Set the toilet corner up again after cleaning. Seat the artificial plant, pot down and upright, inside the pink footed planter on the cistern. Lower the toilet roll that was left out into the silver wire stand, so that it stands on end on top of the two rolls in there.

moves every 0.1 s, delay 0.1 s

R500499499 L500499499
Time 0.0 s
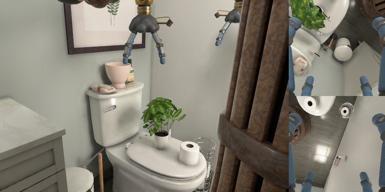C518 R625523550498600501592502539196t500390679i609500679m500609679r391500679e692458467 L501537490503600509569504428196t500610679i610500679m500390679r390500679e454480391

Ri503500499r497500499
Ri513500494r487500494
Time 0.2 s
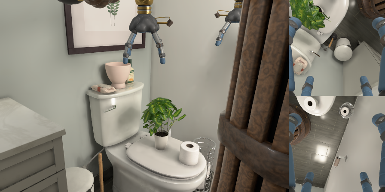C518 R625523550498600501592502539196t500390679i609500679m500609679r391500679e692458467 L502536491503600508569504428196t500610679i610500679m500390679r390500679e455480391

Ri523500489r477500489
Ri526500486r474500486
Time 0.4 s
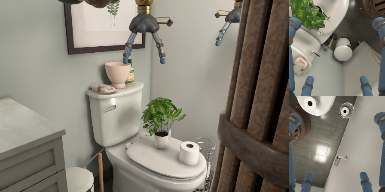C518 R625523550498600501592502539196t500390679i616500676m500609679r384500676e692457467 L502537491503600508569504428196t500610679i610500679m500390679r390500679e455480391

Ri522500486r478500486
Ri516500488r484500488
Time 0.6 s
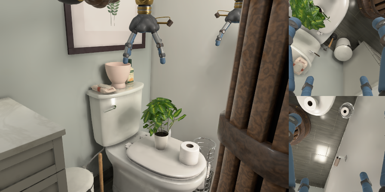C518 R625523550498600501592502539196t500390679i633500667m500609679r367500667e692457467 L502537491503600508569504428196t500610679i610500679m500390679r390500679e455480391

hold
hold
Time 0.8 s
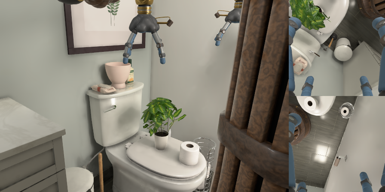C518 R625523550498600501592502539196t500390679i643500660m500609679r357500660e692457467 L502536491503600508569504428196t500610679i610500679m500390679r390500679e455480391

hold
L500498504500502499500
L501496510499504498500
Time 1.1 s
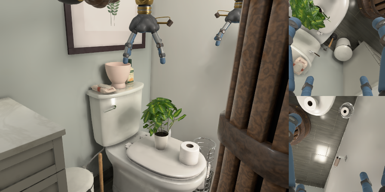C518 R625523550498600501592502539196t500390679i645500658m500609679r355500658e692457467 L502536491503600508569504428196t500610679i610500679m500390679r390500679e455480391

L502493520499508496500
L504490529498511494500
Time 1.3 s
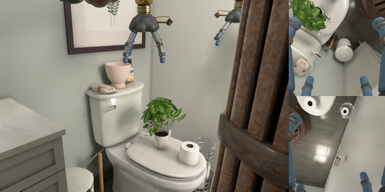C518 R625523549498600501592502539196t500390679i645500658m500609679r355500658e692457467 L502536493504600508567503426196t500610679i610500679m500390679r390500679e454479394

L505487536498513493500
L506486540498515493500e493475550
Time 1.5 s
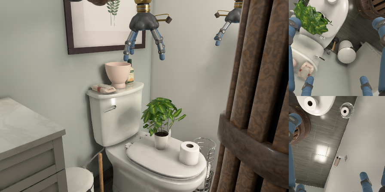C518 R625523550498600501592502539196t500390679i645500658m500609679r355500658e692457467 L503534499509599505561499421196t500610679i610500679m500390679r390500679e454476401

R500499498 L506485541498516492500e494471553
L506484542498516492500
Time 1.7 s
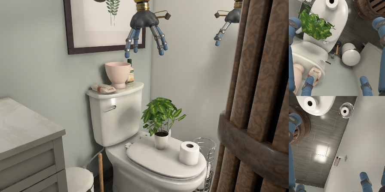C518 R625523550498600501592502539196t500390679i645500658m500609679r355500658e692457467 L505531508514599501551493414196t500610679i610500679m500390679r390500679e453471412

L506484542498515492500
L506484542498515492500
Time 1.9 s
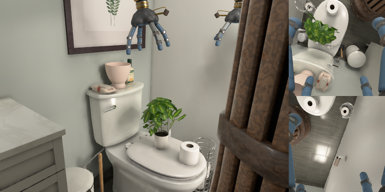C518 R625523550498600501592502539196t500390679i645500658m500609679r355500658e692457467 L507528517520598496540488409196t500610679i610500679m500390679r390500679e453465423

L505485542498515492500
L505485541498515492500
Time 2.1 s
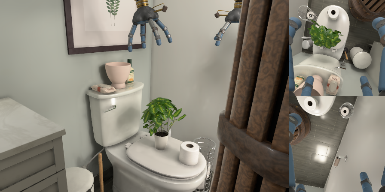C518 R625523550498600501592502539196t500390679i645500658m500609679r355500658e692457467 L509525524524597492531485406196t500610679i610500679m500390679r390500679e456459434

L505486539498514493500
L505487537499513494500
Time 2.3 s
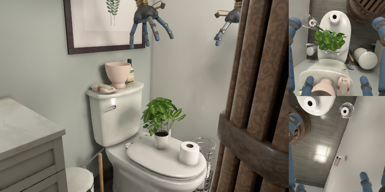C518 R625523550498600501592502539196t500390679i645500658m500609679r355500658e692457467 L511521535530594485516479403196t500610679i610500679m500390679r390500679e460452446

L505488531499511495500
L503490523500509496500
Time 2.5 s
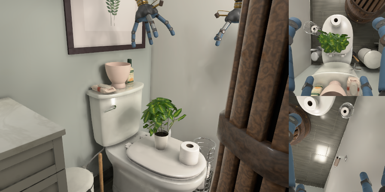C518 R625523550498600501592502539196t500390679i645500658m500609679r355500658e692457467 L513519544532592479504477403196t500610679i610500679m500390679r390500679e468444456

L501493515500506497500
L500495509500504498500
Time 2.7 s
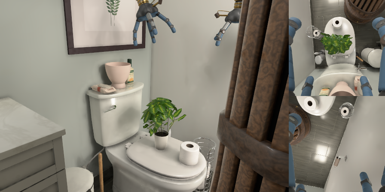C518 R625523550498600501592502539196t500390679i645500658m500609679r355500658e692457467 L515516550534591476496475403196t500610679i610500679m500390679r390500679e475438463

L500497503
hold
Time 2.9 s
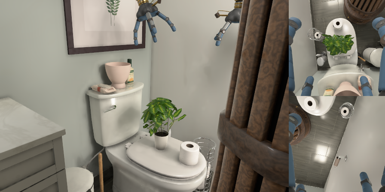C518 R625523550498600501592502539196t500390679i645500658m500609679r355500658e692457467 L515516552535590474492475404196t500610679i610500679m500390679r390500679e479435467

hold
hold
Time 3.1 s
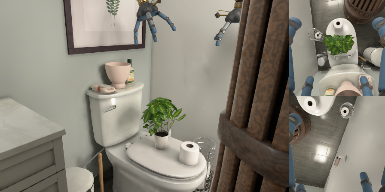C518 R625523550498600501592502539196t500390679i645500658m500609679r355500658e692457467 L515515553535590474492475403196t500610679i610500679m500390679r390500679e480434467

hold
hold
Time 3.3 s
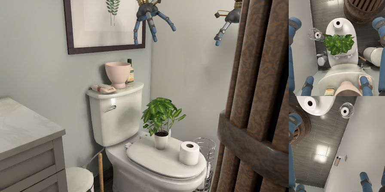C518 R625523549498600501592502539196t500390679i645500658m500609679r355500658e692457467 L515515553535590474492475403196t500610679i610500679m500390679r390500679e480435467

L500499497
L499498495
hold
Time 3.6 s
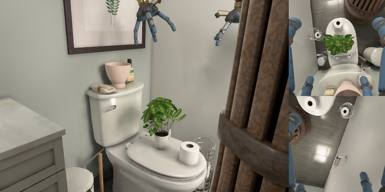C518 R625523550498600501592502539196t500390679i645500658m500609679r355500658e692457467 L515515553535590474492475403196t500610679i610500679m500390679r390500679e480435467

hold
hold
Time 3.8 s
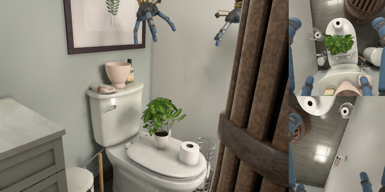C518 R625523550498600501592502539196t500390679i645500658m500609679r355500658e692457467 L515515552535590474492475403196t500610679i610500679m500390679r390500679e479435467

hold
L500499498
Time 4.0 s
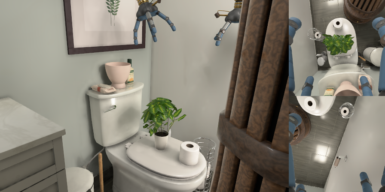C518 R625523550498600501592502539196t500390679i645500658m500609679r355500658e692457467 L515515552535590474492475403196t500610679i610500679m500390679r390500679e479435467

R500501498e497502504 L500501498e504497505
R499505498e497506504 L499505497e504500505
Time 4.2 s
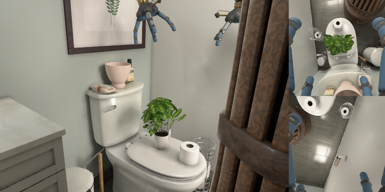C518 R625523550498600501592502539196t500390679i645500658m500609679r355500658e692457467 L515515552535590474492475403196t500610679i610500679m500390679r390500679e479435467

R499509498e497509503 L498509497e505505505
R499511499e497512504 L499512497e507510505
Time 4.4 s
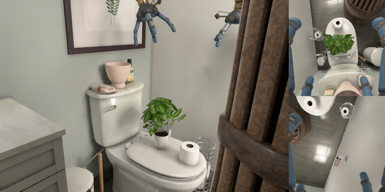C518 R625525549498600501592502539196t500390679i645500658m500609679r355500658e692459467 L515517552535590474492475403196t500610679i610500679m500390679r390500679e478436467

R500515499e497516504 L500515498e507514505
R500519499e497519503 L500519498e507517505
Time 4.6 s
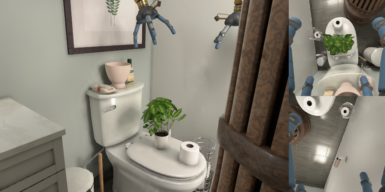C518 R625528550498600501592502539196t500390679i645500658m500609679r355500658e692462467 L515520552535590474492475403196t500610679i610500679m500390679r390500679e478438467

R499522498e497521503 L500522498e508519504
R499524498e496522503 L500524497e508520504
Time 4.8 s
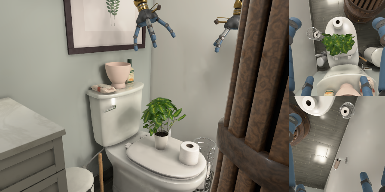C518 R625533550498600501592502539196t500390679i645500658m500609679r355500658e692466467 L515525552535590474492475403196t500610679i610500679m500390679r390500679e478443467

R499525498e496522502 L500525497e509520505
R499524499e496521503 L499524497e509519505
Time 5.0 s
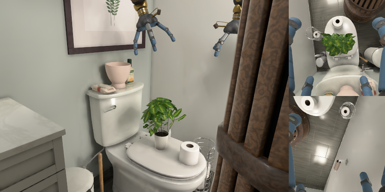C518 R625539550498600501592502539196t500390679i645500658m500609679r355500658e692471467 L515531552535590474492475403196t500610679i610500679m500390679r390500679e478448467

R499521499e497520503 L499521498e507518505
R499520498e497521503 L499521498e506518505
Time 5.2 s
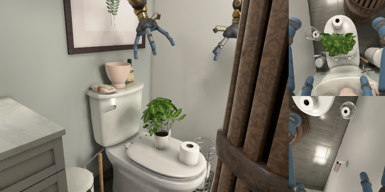C518 R625544550498600501592502539196t500390679i645500658m500609679r355500658e692476467 L515536552535590474492475403196t500610679i610500679m500390679r390500679e479453467

R500520498e497521503 L499521498e506519504
R500521499e497521503 L499520497e506519504
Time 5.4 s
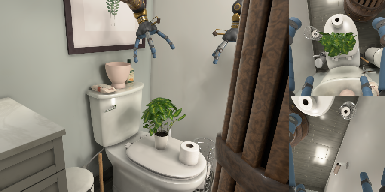C518 R625549549498600501592502539196t500390679i645500658m500609679r355500658e692481467 L515541552535590474492475403196t500610679i610500679m500390679r390500679e479457467

R499521499e497520503 L500520497e507519504
R499519498e497520503 L500519498e507518504
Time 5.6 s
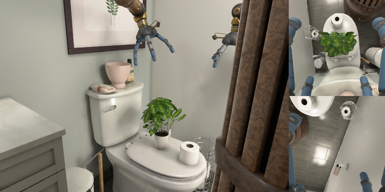C518 R625553550498600501592502539196t500390679i645500658m500609679r355500658e692486467 L515545552535590474492475403196t500610679i610500679m500390679r390500679e479462467

R499519498e497520503 L500520498e507518505
R500519499e497520503 L499519498e506518504
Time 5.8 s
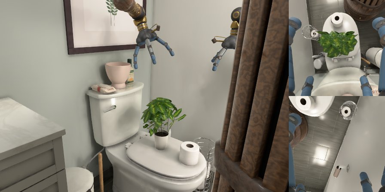C518 R625558549498600501592502539196t500390679i645500658m500609679r355500658e692490467 L515550552535590474492475403196t500610679i610500679m500390679r390500679e479467467

R500521499e497520503 L499521498e506518504
R499522499e497521503 L499522498e507518504
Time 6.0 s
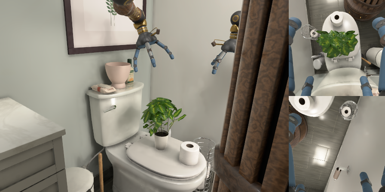C518 R625563550498600501592502539196t500390679i645500658m500609679r355500658e692495467 L515555552535590474492475403196t500610679i610500679m500390679r390500679e479472467

R499520498e497521503 L500520498e506519504
R499520498e497521503 L500520498e506519504
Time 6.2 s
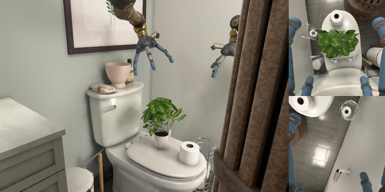C518 R625568550498600501592502539196t500390679i645500658m500609679r355500658e692500467 L515560552535590474492475403196t500610679i610500679m500390679r390500679e479476467

R500521499e497521503 L499521497e506519504
R500520499e497521503 L499520497e506519504
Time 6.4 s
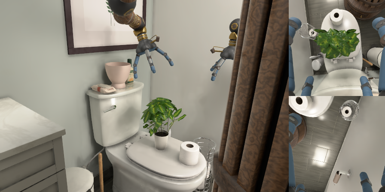C518 R625573549498600501592502539196t500390679i645500658m500609679r355500658e692505467 L515565552535590474492475403196t500610679i610500679m500390679r390500679e479481467

R499520499e497521503 L500520498e506519504
R499521498e497521503 L500521498e507519504
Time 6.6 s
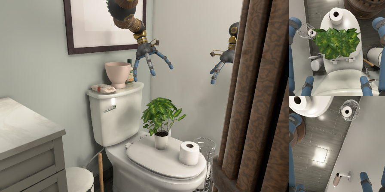C518 R625577550498600501592502539196t500390679i645500658m500609679r355500658e692509467 L515569552535590474492475403196t500610679i610500679m500390679r390500679e479486467

R499521499e497520503 L500521498e507519504
R500520499e497520503 L500520498e506518504
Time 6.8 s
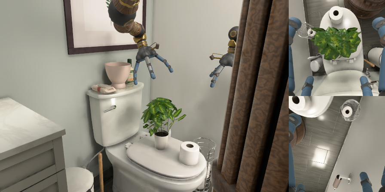C518 R625582549498600501592502539196t500390679i645500658m500609679r355500658e692514467 L515574552535590474492475403196t500610679i610500679m500390679r390500679e479491467

R500519499e498521503 L499520498e506518504
R499520498e498521502 L499520498e506519504
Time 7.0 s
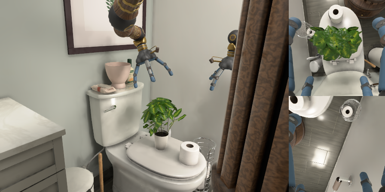C518 R625587550498600501592502539196t500390679i645500658m500609679r355500658e692519467 L515579552535590474492475403196t500610679i610500679m500390679r390500679e479496467

R499521498e497521502 L500521498e506520504
R500521499e497521503 L500521498e506519504
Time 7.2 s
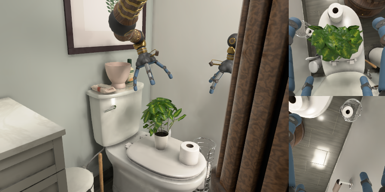C518 R625592549498600501592502539196t500390679i645500658m500609679r355500658e692524467 L515584552535590474492475403196t500610679i610500679m500390679r390500679e479500467

R500521499e497521503 L499521498e506519504
R499520499e497521503 L499520498e505519503
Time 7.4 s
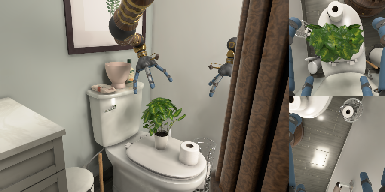C518 R625597549498600501592502539196t500390679i645500658m500609679r355500658e692528467 L515589552535590474492475403196t500610679i610500679m500390679r390500679e479505467

R499520499e497521502 L500521498e506520503
R500520499e498521502 L500520498e506519503
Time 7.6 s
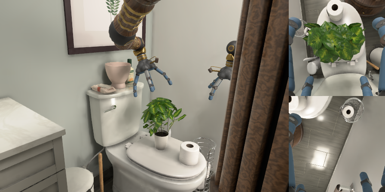C518 R625601549498600501592502539196t500390679i645500658m500609679r355500658e692533467 L515593552535590474492475403196t500610679i610500679m500390679r390500679e479510467

R500518499e498520503 L500518498e504518503
R499514499e498519504 L499514498e502518503
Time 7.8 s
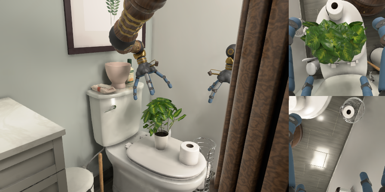C518 R625606549498600501592502539196t500390679i645500658m500609679r355500658e692538467 L515598552535590474492475403196t500610679i610500679m500390679r390500679e479515467

R499510499e498514503 L499510498e504513503
R500507498e498508502 L500507498e506506503
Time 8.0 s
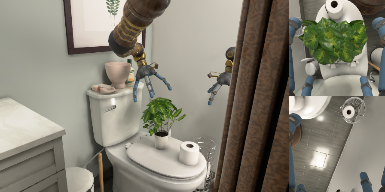C518 R625609550497600501592502539196t500390679i645500658m500609679r355500658e692542467 L515601552535590474493475403196t500610679i610500679m500390679r390500679e478519467

R500503499 Le507501503
hold
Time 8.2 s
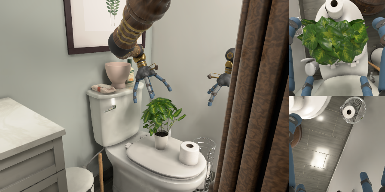C518 R625610549498600501592502539196t500390679i645500658m500609679r355500658e692544467 L515602552535590474492475403196t500610679i610500679m500390679r390500679e478521467

hold
hold
L501505497
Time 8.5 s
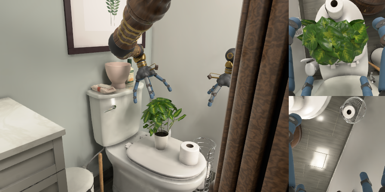C518 R625610550498600501592502539196t500390679i645500658m500609679r355500658e692545467 L515602552535590474492475403196t500610679i610500679m500390679r390500679e478522467

L504511495
L508518493
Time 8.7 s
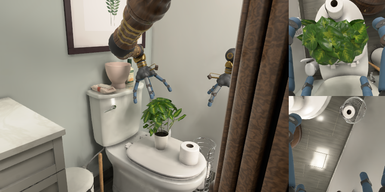C518 R625610550498600501592502539196t500390679i645500658m500609679r355500658e692545467 L515603552535590474492475403196t500610679i610500679m500390679r390500679e479522467

L510524491
L511528490
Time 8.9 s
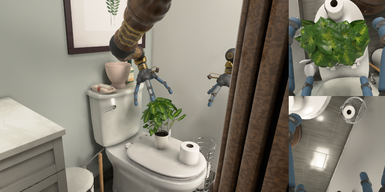C518 R625610550498600501592502539196t500390679i645500658m500609679r355500658e692545467 L517607551535590474492475403196t500610679i610500679m500390679r390500679e480524466

L512530490
L511527491
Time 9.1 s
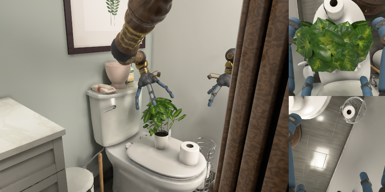C518 R625610550498600501592502539196t500390679i645500658m500609679r355500658e692545467 L519613549535590474492475403196t500610679i610500679m500390679r390500679e481527465

L509523491
L507518493
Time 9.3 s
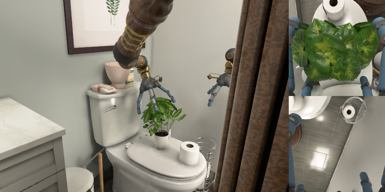C518 R625610550498600501592502539196t500390679i645500658m500609679r355500658e692545467 L522620547535590474492475404196t500610679i610500679m500390679r390500679e484530464

L506514494
L504511495
